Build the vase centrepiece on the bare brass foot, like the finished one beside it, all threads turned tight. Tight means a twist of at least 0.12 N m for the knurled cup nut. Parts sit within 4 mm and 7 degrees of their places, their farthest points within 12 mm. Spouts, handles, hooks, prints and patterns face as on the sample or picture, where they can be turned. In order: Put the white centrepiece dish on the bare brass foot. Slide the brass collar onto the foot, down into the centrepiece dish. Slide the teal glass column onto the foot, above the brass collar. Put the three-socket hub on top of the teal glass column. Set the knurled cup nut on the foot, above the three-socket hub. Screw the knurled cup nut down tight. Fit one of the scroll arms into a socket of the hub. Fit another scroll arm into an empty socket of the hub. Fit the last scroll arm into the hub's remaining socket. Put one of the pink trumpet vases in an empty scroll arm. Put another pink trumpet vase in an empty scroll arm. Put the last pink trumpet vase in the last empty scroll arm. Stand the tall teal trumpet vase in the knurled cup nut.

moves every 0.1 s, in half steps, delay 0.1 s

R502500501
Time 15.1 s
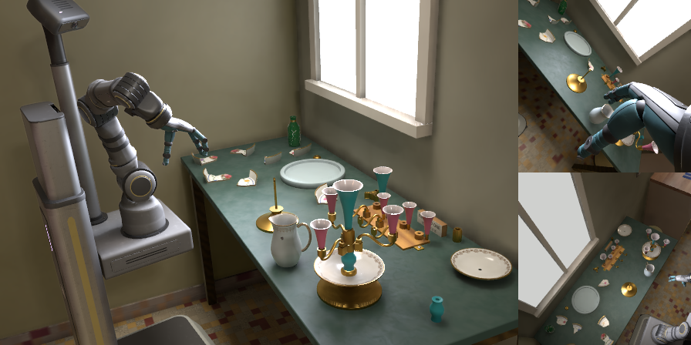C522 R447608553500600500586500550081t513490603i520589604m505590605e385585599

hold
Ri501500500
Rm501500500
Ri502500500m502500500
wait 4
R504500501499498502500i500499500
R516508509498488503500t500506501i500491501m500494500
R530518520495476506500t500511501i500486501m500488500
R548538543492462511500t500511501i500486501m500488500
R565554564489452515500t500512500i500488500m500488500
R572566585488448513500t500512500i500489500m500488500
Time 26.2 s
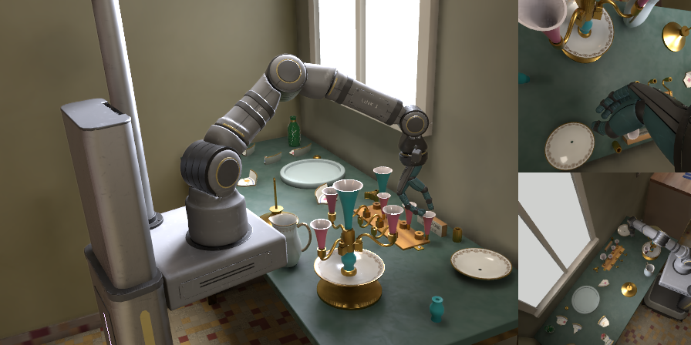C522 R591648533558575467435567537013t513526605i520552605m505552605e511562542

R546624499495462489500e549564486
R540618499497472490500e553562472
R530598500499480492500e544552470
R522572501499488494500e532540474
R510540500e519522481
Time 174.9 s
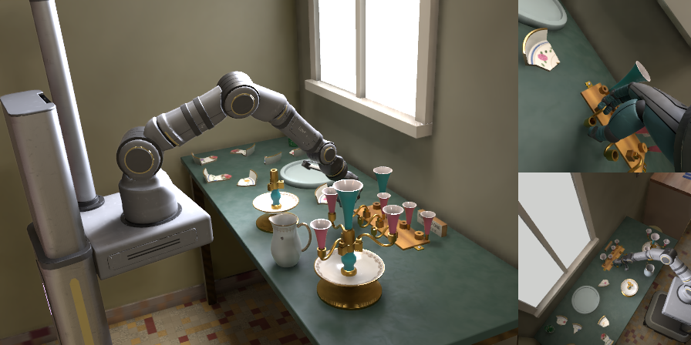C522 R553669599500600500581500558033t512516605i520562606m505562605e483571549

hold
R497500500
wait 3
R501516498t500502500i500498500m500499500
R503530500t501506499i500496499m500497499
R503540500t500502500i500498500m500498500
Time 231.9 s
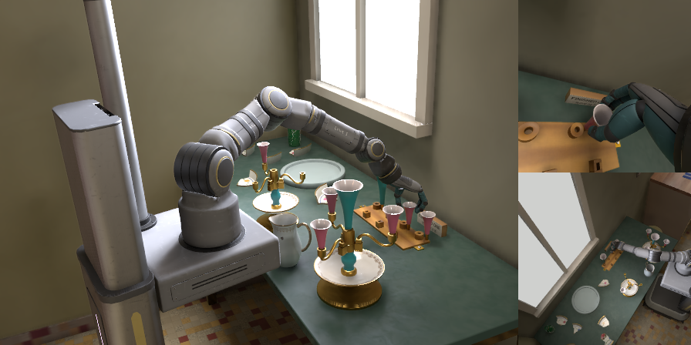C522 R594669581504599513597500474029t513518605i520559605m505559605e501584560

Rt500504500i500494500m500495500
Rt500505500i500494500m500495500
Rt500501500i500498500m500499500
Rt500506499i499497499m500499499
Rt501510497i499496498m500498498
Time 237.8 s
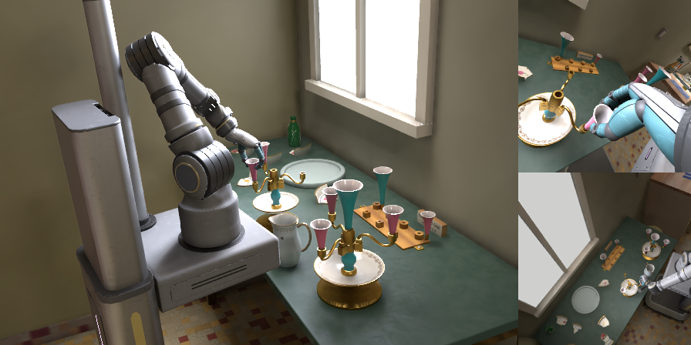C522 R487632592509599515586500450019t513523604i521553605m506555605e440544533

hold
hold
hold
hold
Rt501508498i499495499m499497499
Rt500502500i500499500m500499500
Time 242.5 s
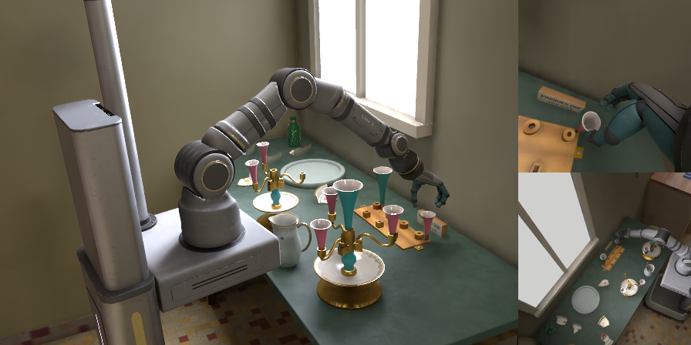C522 R601658566500599514600500498046t513510604i520569606m506569605e515568535

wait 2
R500500500
hold
R500500503
hold
R499500502
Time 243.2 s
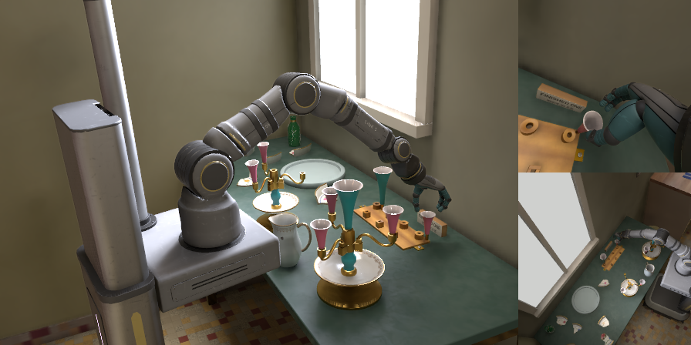C522 R602661565500599514600500500046t513510604i520569606m506569605e516569535

hold
hold
hold
R501510498
R501522498500498500500
R501532498
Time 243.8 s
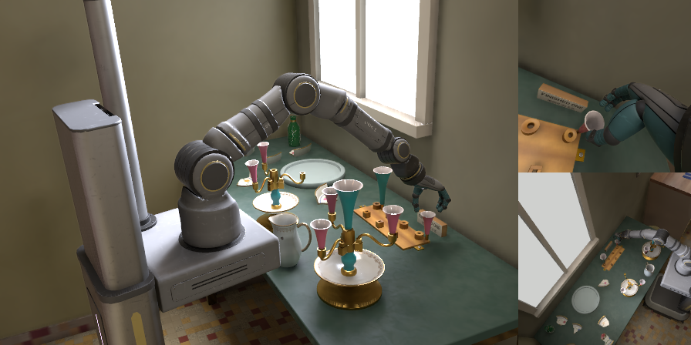C522 R602662566500599514600500500046t513510604i520569606m506569605e516570535

R501536498
R501530498
R500524500
hold
hold
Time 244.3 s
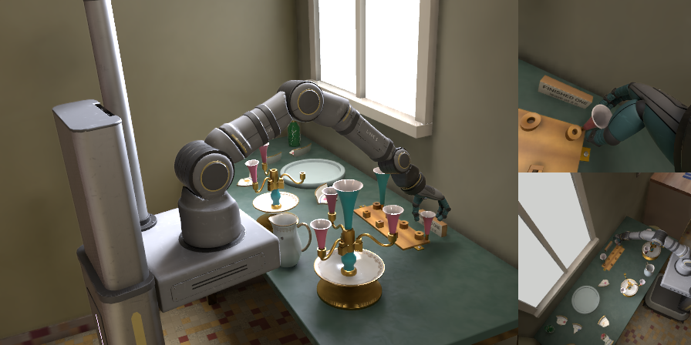C522 R602668566500599514600500501046t513510604i520569606m506569605e518574536

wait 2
Rt500506500i500495500m500495500
hold
Ri500495500
Rt500504500i500495500m500495500
Rt500504500i500494500m500495500
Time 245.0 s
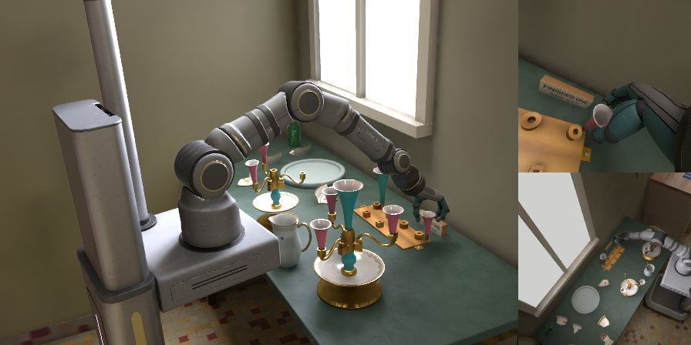C522 R602669566500599514600500501037t513515605i520564606m506564605e518574536

Rt500504500i500494500
Rt500504500i500494500m500495500
Rt500504500i500494500m500495500
Rt500504500i500494500m500495500
Rt500505500i500494500m500495500
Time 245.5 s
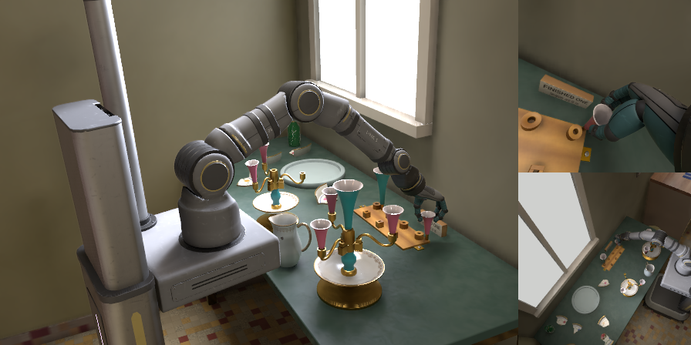C522 R602669566500599514600500501024t513520605i520556606m506557605e518574536

Rt499500500i500499499m500495500
Rt500501500i500498499m499500500
Rt500506499i499496499m499499499
Rt501511498i499494499m499498499
Rt501513496i499493498m500495498
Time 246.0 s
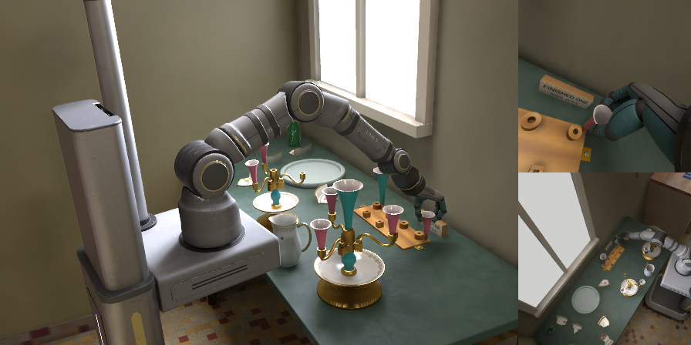C522 R602669566500599514600500501022t513520605i520553605m505554606e518574536

Rt501512497i499493498
R501490498i499492498m500495498
R501476498m500495498
R501462498
R500456500
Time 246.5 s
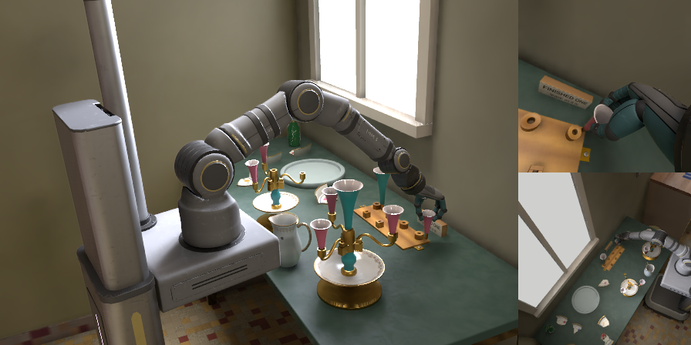C522 R603668566500599514600500501018t513522604i520552606m505553605e518574536

R498462499
R498476499
hold
hold
hold
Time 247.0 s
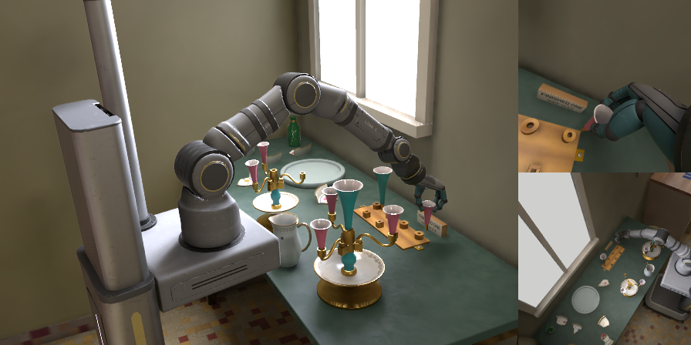C522 R602661566500599514600500501018t513522604i520552606m505553605e516569535

R492484504
R477470511503496500500
R452452525502494501500
R430444535500492500500
R411440544500490500500
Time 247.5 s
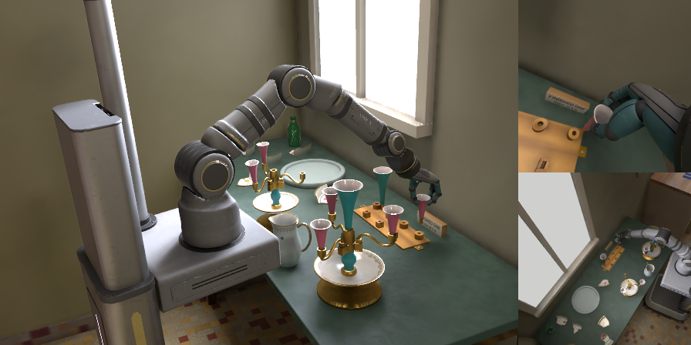C522 R599657567500599515600500502018t513522604i520552606m505553605e513565535

R401440547500490500500
R397442549499492502500
R395444550499492502500
R394448551499492502500
R394450551500492503500
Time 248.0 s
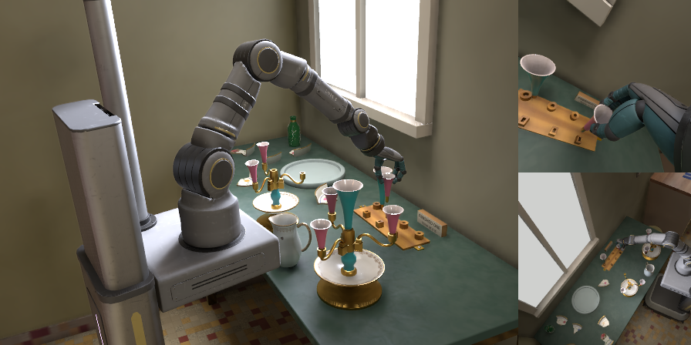C522 R576643579499599514600500510018t513522604i520552606m505553605e496551538

R392452553500492503500
R392452553500492500500
R391454554500492500500
R391456554500492500500
R391460554499490502500t502511497e446478473
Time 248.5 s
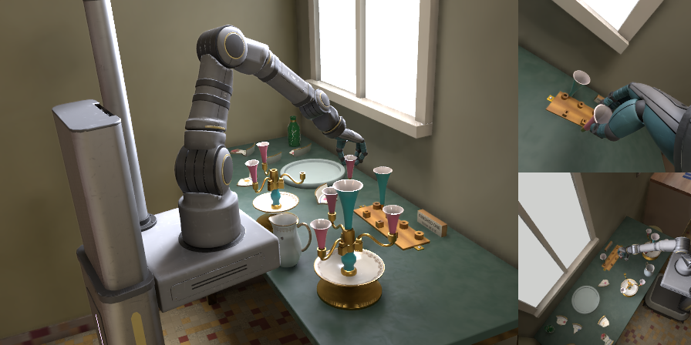C522 R554634589498599514599500515018t512522604i520552606m505553605e478543538

R391462554499490502500
R395468552499490502500
R400476549502490501500
R420490538502490501500
R443502528500492503500
